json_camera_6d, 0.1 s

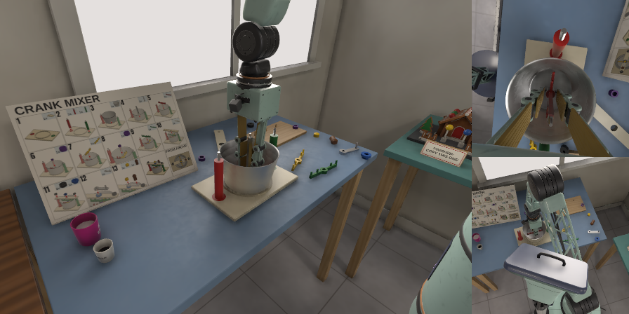R 39 21 779, -3 86 51, -70 -38 61, 35. Base. Camera 488, 3 -86 -51
{"arm": {"position": [0.039, 0.021, 0.779], "rotation": [-0.718, 0.339, -0.608, -0.696, -0.381, 0.608], "gripper": 0.035}, "base": [0.000, 0.000, 0.000]}

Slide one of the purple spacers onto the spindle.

{"arm": {"position": [0.039, -0.009, 0.762], "rotation": [-0.718, 0.339, -0.608, -0.696, -0.381, 0.608], "gripper": 0.035}, "base": [0.000, 0.000, 0.000]}
